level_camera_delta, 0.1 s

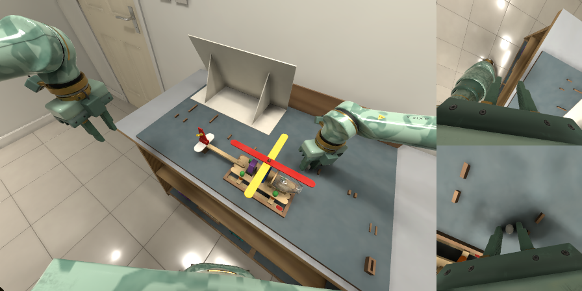R 306 487 297, 0 100 1, 99 -1 16, 30. L -303 328 307, 0 100 0, 38 0 92, 33. Base. Camera 514, 0 78 62, 100 0 0

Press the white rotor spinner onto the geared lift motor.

R500500499500500500470
